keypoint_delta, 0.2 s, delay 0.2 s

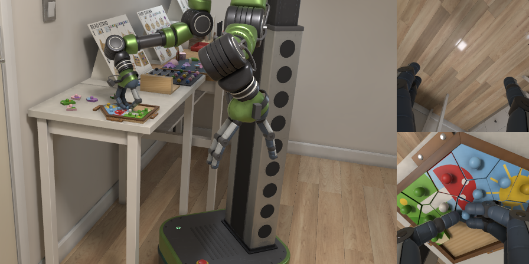R -227 573 1732, 4 100 -4, -73 6 68, 8, tips 0 -13 129, 12 12 130, -12 11 130. L 125 419 982, 0 100 0, 92 0 38, 126, tips 0 75 145, 12 -74 147, -12 -74 147. Base. Camera 589, 2 35 94, 100 -6 0

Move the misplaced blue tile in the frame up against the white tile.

R500493501504500497498501503t500498501i500502501m500503501 L500500500500500500500500500 B500500500
